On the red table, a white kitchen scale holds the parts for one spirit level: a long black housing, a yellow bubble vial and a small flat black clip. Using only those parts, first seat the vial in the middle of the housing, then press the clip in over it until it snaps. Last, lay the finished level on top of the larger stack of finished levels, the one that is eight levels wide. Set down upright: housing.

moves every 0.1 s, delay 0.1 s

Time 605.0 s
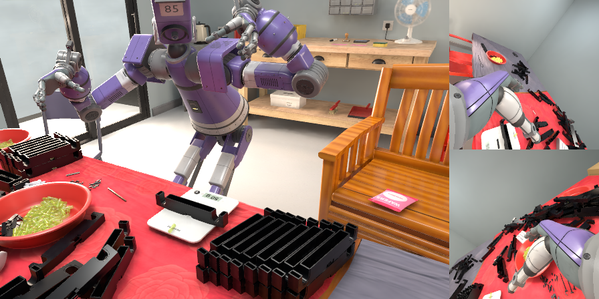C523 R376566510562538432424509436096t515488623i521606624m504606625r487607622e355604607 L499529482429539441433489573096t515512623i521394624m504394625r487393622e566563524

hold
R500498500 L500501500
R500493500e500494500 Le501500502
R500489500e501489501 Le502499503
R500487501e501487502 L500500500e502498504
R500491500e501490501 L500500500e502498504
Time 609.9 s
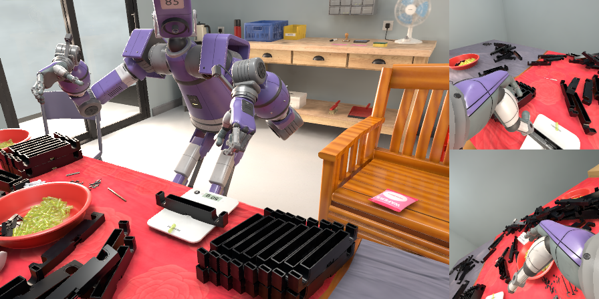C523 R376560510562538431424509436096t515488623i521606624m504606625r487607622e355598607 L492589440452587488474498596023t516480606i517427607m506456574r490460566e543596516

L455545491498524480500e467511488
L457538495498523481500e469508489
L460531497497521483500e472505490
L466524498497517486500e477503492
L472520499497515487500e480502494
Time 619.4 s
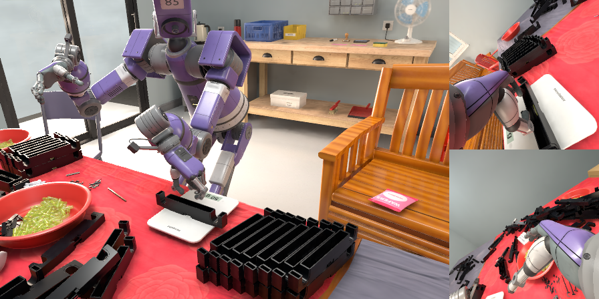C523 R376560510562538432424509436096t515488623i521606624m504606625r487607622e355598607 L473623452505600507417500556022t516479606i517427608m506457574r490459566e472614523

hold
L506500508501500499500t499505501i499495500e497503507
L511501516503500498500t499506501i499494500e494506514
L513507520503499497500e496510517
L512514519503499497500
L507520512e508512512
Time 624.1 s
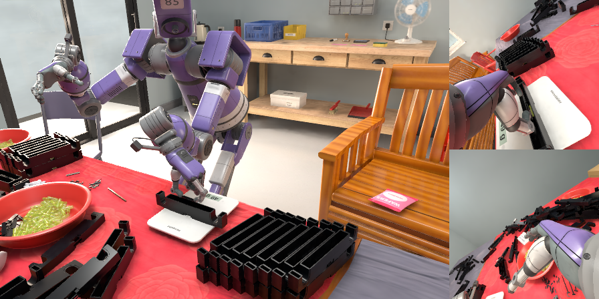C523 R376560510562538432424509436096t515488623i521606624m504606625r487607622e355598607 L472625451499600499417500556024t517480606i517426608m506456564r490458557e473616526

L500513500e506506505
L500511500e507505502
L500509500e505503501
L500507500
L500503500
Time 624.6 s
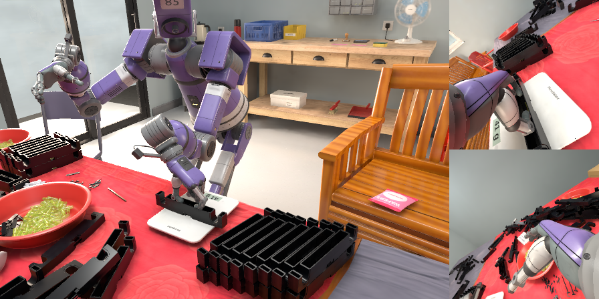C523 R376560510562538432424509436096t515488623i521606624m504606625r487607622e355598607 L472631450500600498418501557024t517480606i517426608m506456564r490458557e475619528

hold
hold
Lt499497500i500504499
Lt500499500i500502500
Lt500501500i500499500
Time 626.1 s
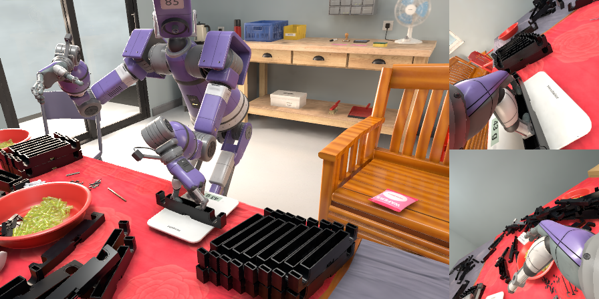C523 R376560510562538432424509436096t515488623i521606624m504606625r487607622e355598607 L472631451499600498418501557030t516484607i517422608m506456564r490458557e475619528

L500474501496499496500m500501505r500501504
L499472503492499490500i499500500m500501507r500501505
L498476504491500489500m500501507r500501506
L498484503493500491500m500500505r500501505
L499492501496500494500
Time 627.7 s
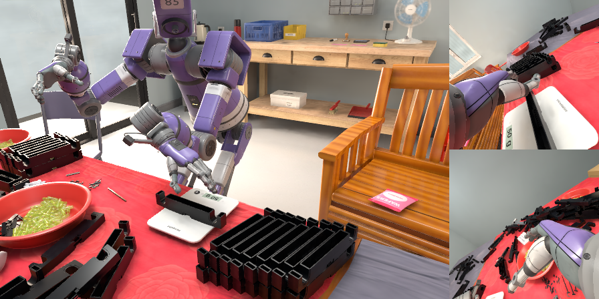C523 R376560510562538432424509436096t515488623i521606624m504606625r487607622e355598607 L472617451515598486419521555039t573417586i523363603m502363616r484384618e475618526

Lt491491495i500505505
Lt495510509i492532523m500525514r500511507
Lt489527516i490564529m500579512r503561516
Lt477540512i493577519m501600476r507594487
Lt466546498i498561505m502576456r507582456
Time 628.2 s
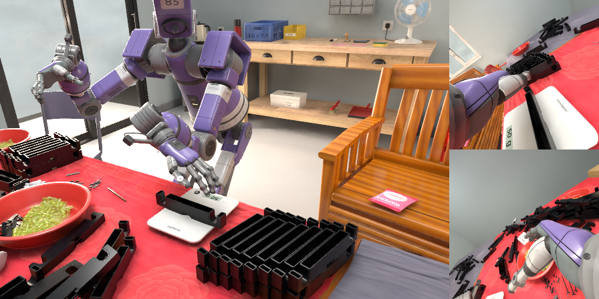C523 R376560510562538432424509436096t515488623i521606624m504606625r487607622e355598607 L472617451515598486419521555000t554414586i517401626m504403625r484397619e475618526

Li501531498r505542449
Lt483520493i500508498
Lt493505496i500504499m501502493
Lt496503498i500506498m500500495r500500497
L499506500500501500500
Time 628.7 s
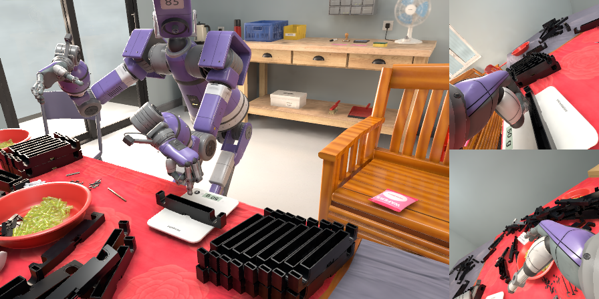C523 R376560510562538432424509436096t515488623i521606624m504606625r487607622e355598607 L472617451515598486419521555000t523454581i516448626m506457577r490461568e475618526

L499514500
L499520501500501500500t500501500i500501500
L500520501500501500500
L500518500
L500516500
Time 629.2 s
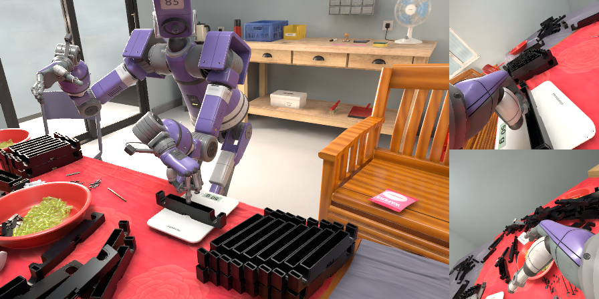C523 R376560510562538432424509436096t515488623i521606624m504606625r487607622e355598607 L471625451515598485420521557000t521456580i517452625m506456574r490460567e476620530

L500512500
L500508500
L500504500
hold
hold
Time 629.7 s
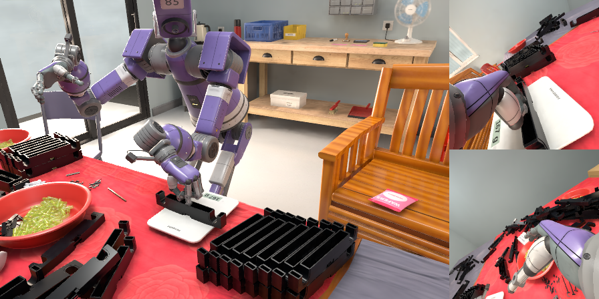C523 R376560510562538431424509436096t515488623i521606624m504606625r487607622e355598607 L471630451515598485420521557000t521456580i517452625m506456574r490460567e477622532

hold
L500502500
L500504500
L500507500
L500510500
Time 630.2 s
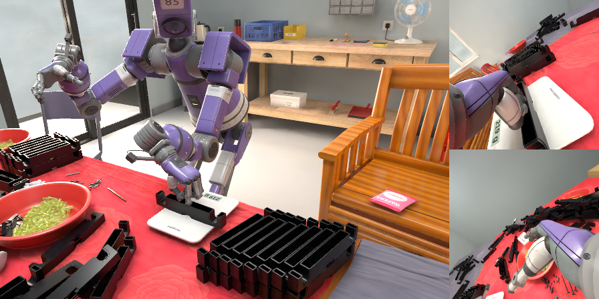C523 R376560510562538431424509436096t515488623i521606624m504606625r487607622e355598607 L471630451515598485420521556000t521456580i517453624m506456574r490460567e477622532

L500512500i500499500
L500513500
L500514500
L499515500i500498501
Li499496501
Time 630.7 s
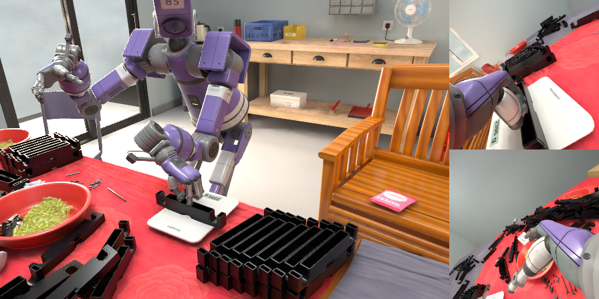C523 R376560511562538431424509436096t515488623i521606624m504606625r487607622e355598607 L472630451515597483420522556000t521456580i517453624m506456574r490460567e477622533

Li499497501
Li500499500
Li500497501
hold
L500512500
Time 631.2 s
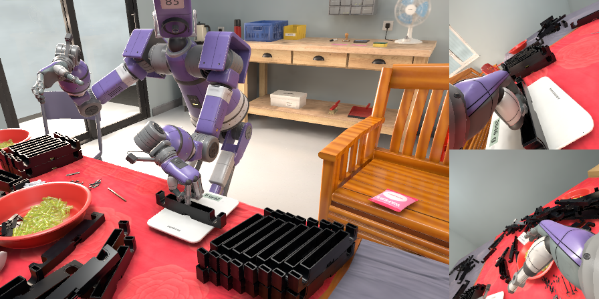C523 R376560511562538431424509436096t515488623i521606624m504606625r487607622e355598607 L471631451515597483420522556000t521456580i517453624m506456574r490460567e477622533

L500504500
L500492499i499497501
L500478499i499497501
L500467500i499498500
L500472501i500501500
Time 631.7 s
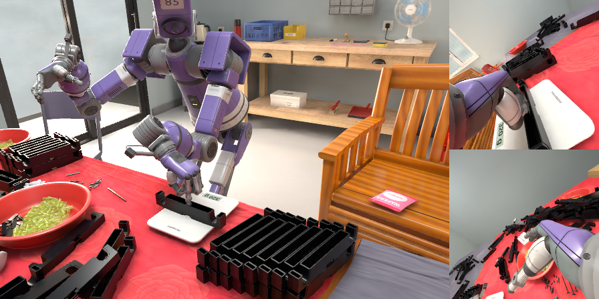C523 R376560510562538432424509436096t515488623i521606624m504606625r487607622e355598607 L471625451515598485420521557000t521456580i517451625m506456574r490460567e476621531

L500481500
L500492499i500502500
Li500501500
hold
hold
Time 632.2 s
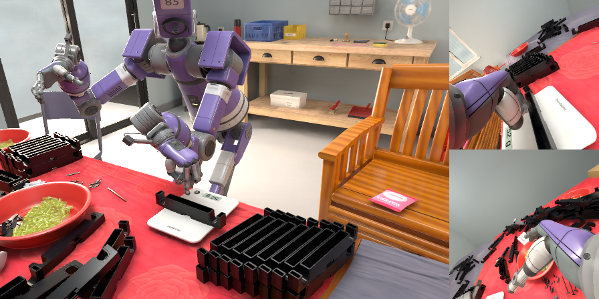C523 R376560510562538431424509436096t515488623i521606624m504606625r487607622e355598607 L471618451515598485420521557000t521456580i517453624m506456574r490460567e475618527

Li500498500
Lt499500511i499488503m500500507
Lt497512534i500468505m499495526
Lt495538543i502457503m499469545
Lt495551532i506456497m500445542
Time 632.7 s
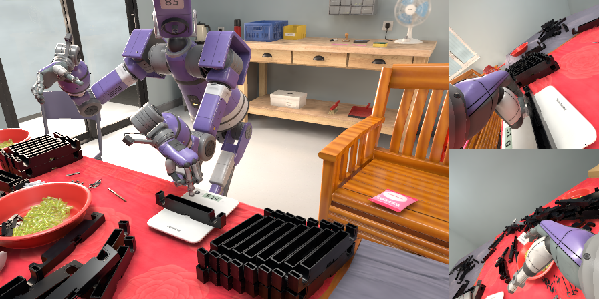C523 R376560510562538432424509436096t515488623i521606624m504606625r487607622e355598607 L471618451515598485420521557000t519459602i516432629m506455590r490460567e475618527

Lt497545512i506471495m499448525
Lt499526500i505483496m502464507
Lm501484500
Lt500504499
Lm501497500
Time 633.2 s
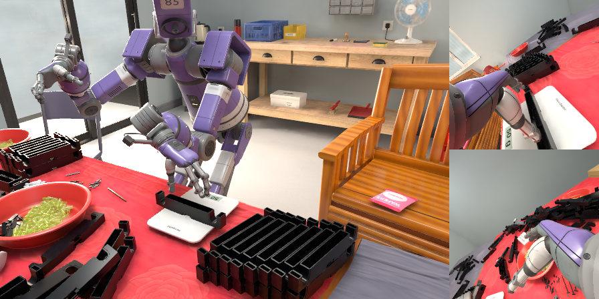C523 R376560510562538432424509436096t515488623i521606624m504606625r487607622e355598607 L471618451515598485420521557096t515511623i523395625m506395625r490460567e475618527

hold
hold
L501499500499507502500t500489501i500506501m500507500
L502499501499514503500t500484501i500511501m500512500
L503500501498522504500t500485501i500512501m500512500
L502501500498527505500t500487500i500511500m500512500e525515513
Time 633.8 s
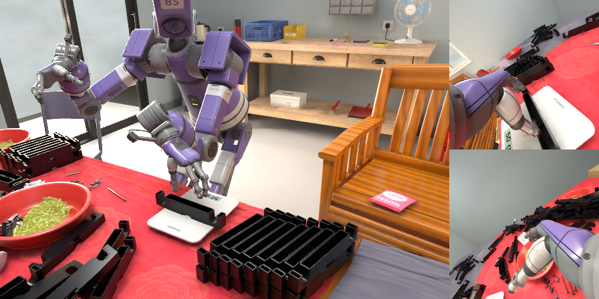C523 R376560510562538432424509436096t515488623i521606624m504606625r487607622e355598607 L472618451510598483428519567082t515500624i524403626m506402625r490460567e477620529

L503501500497530506500t500487500i500511500m500512500
L504500499497531507500t500493500i500511500m500512500e545512505
L503500499497532507500t500493500i500511500m500512500e558507499
L503500500498532507500t500497500i500499500m500501500
L503501500498532507500t500490499i500501499m500501499r500499498e541502505
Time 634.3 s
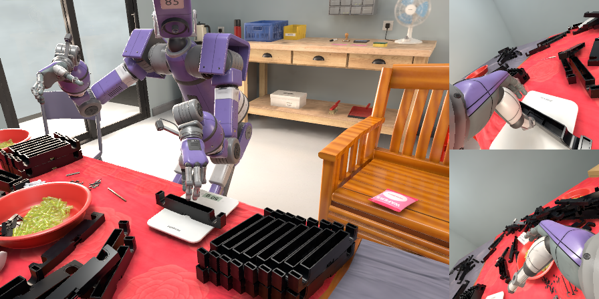C523 R376560510562538432424509436096t515488623i521606624m504606625r487607622e355598607 L472618451488597478474518595052t515487624i524419626m506420625r490460567e497626533

L502501499497532507500t500498500i500503500m500502500r500500499
L503501498497532507500t500498500i500505500m500505500r500500499
L503501498497531507500t500503500i500502500m500501500r500500501
L502502498498530507500i500501500m500501500
L502504498498528506500i500501500
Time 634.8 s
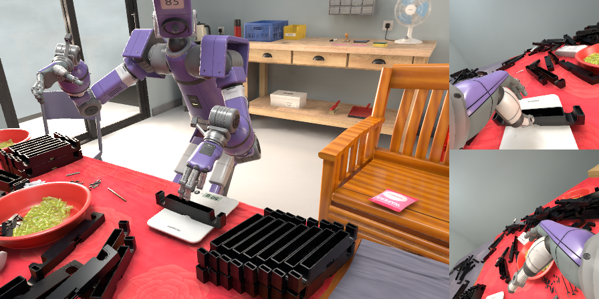C523 R376560510562538432424509436096t515488623i521606624m504606625r487607622e355598607 L472618451466593487528523593046t515483624i524421625m506421625r490460566e516625534

L502509498498522505500
L501514499499515504500
L499519500500508502500e498503504
L499521500
L499518500
